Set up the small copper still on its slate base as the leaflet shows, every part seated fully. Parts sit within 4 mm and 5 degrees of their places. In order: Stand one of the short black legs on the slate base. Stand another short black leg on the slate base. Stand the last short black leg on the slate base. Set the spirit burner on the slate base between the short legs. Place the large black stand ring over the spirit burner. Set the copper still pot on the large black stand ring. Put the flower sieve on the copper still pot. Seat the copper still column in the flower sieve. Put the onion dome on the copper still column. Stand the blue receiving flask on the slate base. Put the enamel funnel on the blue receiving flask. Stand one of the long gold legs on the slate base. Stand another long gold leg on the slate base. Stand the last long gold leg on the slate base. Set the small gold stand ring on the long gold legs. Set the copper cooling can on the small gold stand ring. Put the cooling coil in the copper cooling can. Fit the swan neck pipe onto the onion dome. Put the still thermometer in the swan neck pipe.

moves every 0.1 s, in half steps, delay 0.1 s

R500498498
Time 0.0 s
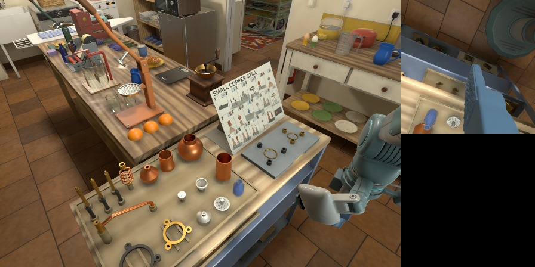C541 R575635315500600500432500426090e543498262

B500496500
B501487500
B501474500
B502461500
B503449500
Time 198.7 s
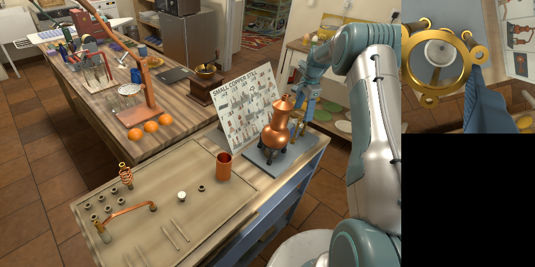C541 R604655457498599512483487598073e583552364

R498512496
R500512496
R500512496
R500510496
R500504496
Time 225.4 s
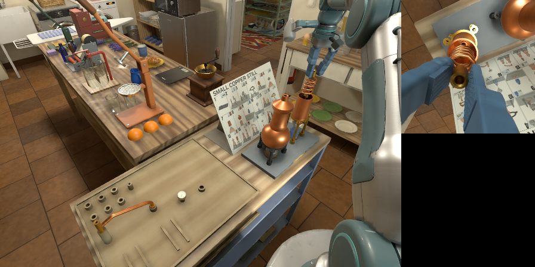C541 R601610447499600499400499500019e579534355

R500552496
R500550496
R500540496
R500530496
R500522496
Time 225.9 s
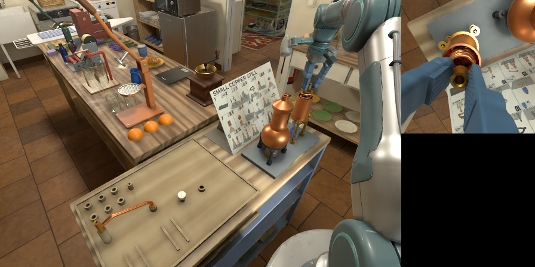C541 R601622447499600499400499500019e579536357

R499518494
R500516496
R502516496
R502518496
R500514496
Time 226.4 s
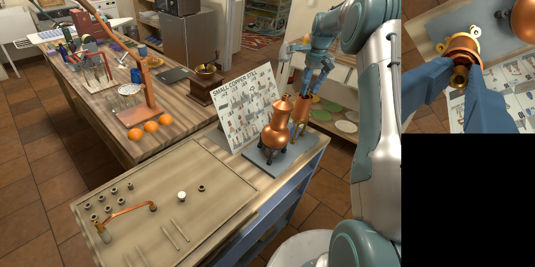C541 R601628447499600500400499500019e580538358

R500508496
hold
hold
R500502496500500500515
hold
hold
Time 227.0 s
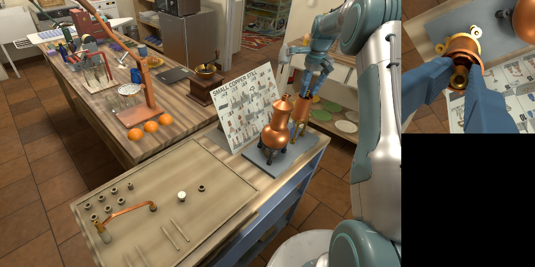C541 R601629447500600500400500500025e579538358

hold
hold
hold
R500492496
R498492496
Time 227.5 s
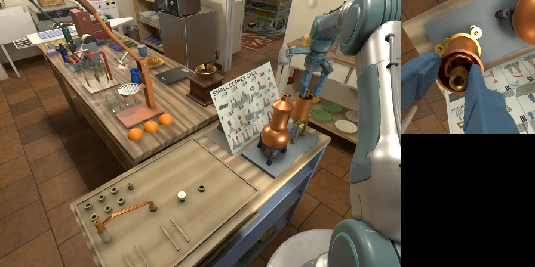C541 R601629447500600500400500500034e579538358

R496480496
R496464496
R495438494
R491414489
R471406479500504500500
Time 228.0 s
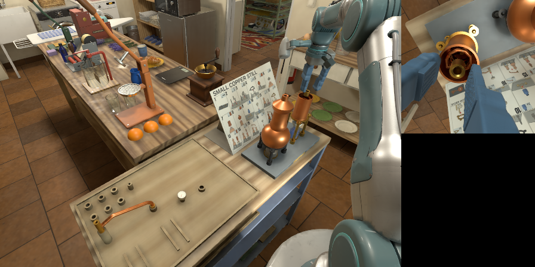C541 R600618447500600500400500500034e578534355

R448414464500508500500
R424434450500512500500
R411454442500512500500
R406474438498514500491
R404486436498514502500
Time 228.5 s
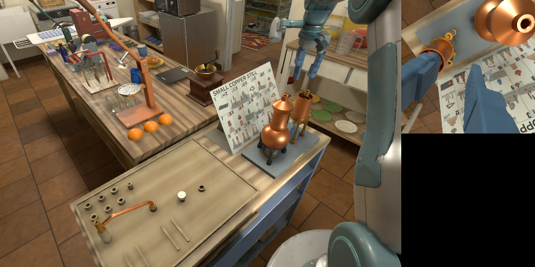C541 R581604435500600500401500510034e568517343

R404494436498514502500
R404500436500514502500
R404506436500514502500
R402510437500514502500
R404514436498514500500
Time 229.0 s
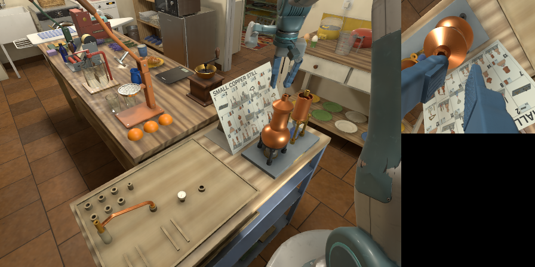C541 R554605418500600501403499524025e558507330

R404516438498514500500
R404520438500514502500
R404520436500514502500
R406522436500514502500
R406524438500514502500
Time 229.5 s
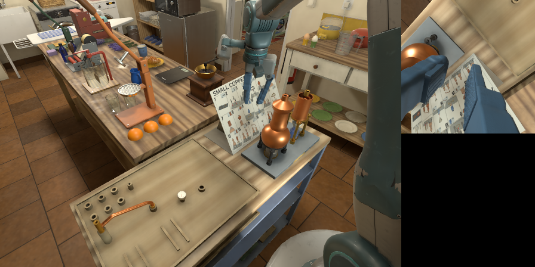C541 R532611405500600501406500535025e549502321

R407526440500514502500
R406528438498514502500
R406530438498514502500
R406530438500512502500
R407530440500512502500
